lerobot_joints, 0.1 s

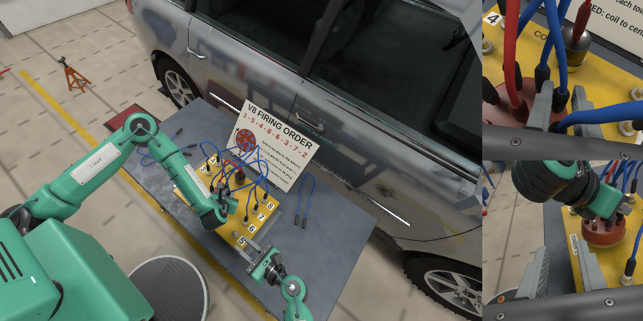R joints 88 82 -98 123 -26 45 -82, 447 -221 249, 5 94 -34, 100 -5 1, 30. L joints 103 1 -115 103 56 -93 -51, 588 -36 156, 71 29 -64, 38 -93 0, 21. Torso joints 699. Base. Camera 305 -279 1023, 43 30 -85, 64 -76 6
{"right_j1.pos": 88.4, "right_j2.pos": 82.0, "right_j3.pos": -98.1, "right_j4.pos": 123.3, "right_j5.pos": -25.7, "right_j6.pos": 45.1, "right_j7.pos": -81.9, "right_grip.pos": 28, "left_j1.pos": 102.6, "left_j2.pos": 0.6, "left_j3.pos": -115.4, "left_j4.pos": 103.1, "left_j5.pos": 56.0, "left_j6.pos": -92.7, "left_j7.pos": -50.7, "left_grip.pos": 19, "t1.pos": 699.4, "forward.pos": 0.0, "left.pos": 0.0, "turn_left.pos": 0.0}

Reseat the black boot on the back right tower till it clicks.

{"right_j1.pos": 88.4, "right_j2.pos": 82.0, "right_j3.pos": -98.1, "right_j4.pos": 123.3, "right_j5.pos": -25.7, "right_j6.pos": 45.1, "right_j7.pos": -81.9, "right_grip.pos": 28, "left_j1.pos": 102.6, "left_j2.pos": 0.7, "left_j3.pos": -115.4, "left_j4.pos": 103.1, "left_j5.pos": 55.9, "left_j6.pos": -92.7, "left_j7.pos": -50.7, "left_grip.pos": 0, "t1.pos": 699.4, "forward.pos": 0.0, "left.pos": 0.0, "turn_left.pos": 0.0}
